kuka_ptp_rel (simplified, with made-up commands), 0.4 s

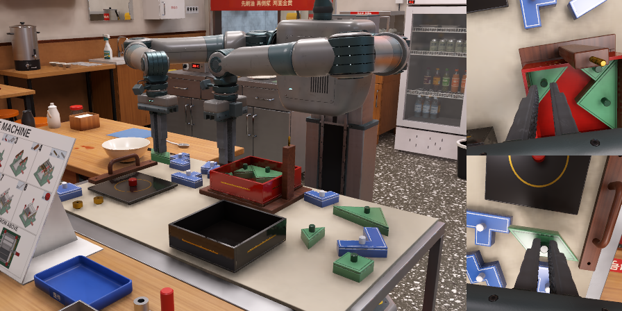R joints 87 55 -89 118 -92 89 -118, 526 -288 98, 0 1 -100, 2 -100 -1, 13. L joints 95 15 -96 105 -86 84 -1, 530 -15 117, 0 0 -100, -100 0 0, 19. Torso joints 682. Base. Camera 1533 827 517, -74 -61 -29, -63 78 -1

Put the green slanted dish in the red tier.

R: PTP_REL {A1 0.57, A2 -3.15, A3 0.50, A4 0.25, A5 0.63, A6 0.86, A7 3.38}
R: GRIP(0.0)
L: PTP_REL {A1 0.05, A2 2.02, A3 -0.03, A4 0.55, A5 0.04, A6 0.13, A7 -1.47}
L: GRIP(26.9)
